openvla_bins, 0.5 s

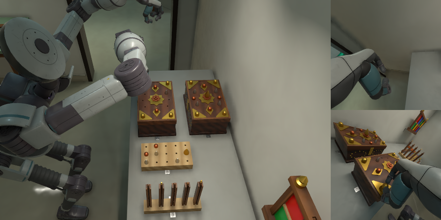R -134 -163 1440, -2 67 75, 56 63 -54, 5, tips 24 40 133, 27 75 135, 9 55 79. L -69 -513 1472, -3 67 74, -72 50 -48, 10, tips 24 -37 133, 26 -79 135, 9 -54 93. Base. Camera 1130, 2 -67 -74

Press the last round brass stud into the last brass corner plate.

128 137 139 128 128 128 0 130 138 122 130 120 122 128 129 128 128 128 128 128 128 128 22 128 128 128 128 128 128 128 128 128 128 128 128
